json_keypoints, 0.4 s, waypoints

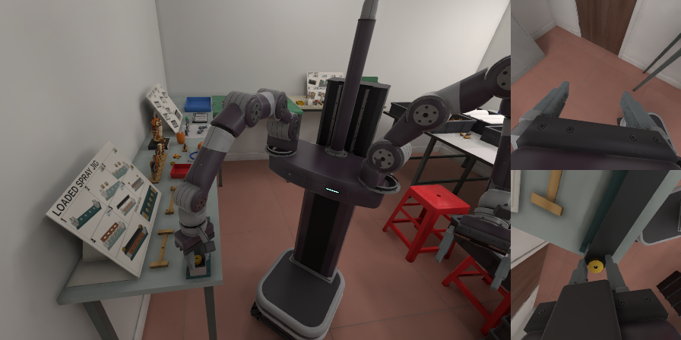R 558 -159 66, 0 0 -100, -99 13 0, 35. L 261 435 182, 73 -13 -67, -29 -95 -13, 94. Base. Camera 860 229 650, -72 -48 -51, -58 82 4
{"right": {"points": [557.8, -158.2, 186.2, 585.5, -162.2, 66.3, 530.9, -154.9, 66.1]}, "left": {"points": [172.9, 450.1, 261.6, 244.6, 380.7, 173.9, 277.3, 488.8, 189.2]}, "base": [0.0, 0.0, 0.000]}

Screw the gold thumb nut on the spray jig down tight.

{"right": {"points": [558.5, -158.5, 185.4, 579.4, -140.2, 65.5, 538.6, -177.2, 65.4]}, "left": {"points": [172.9, 450.0, 261.6, 244.7, 380.7, 173.9, 277.4, 488.8, 189.2]}, "base": [0.0, 0.1, 0.000]}
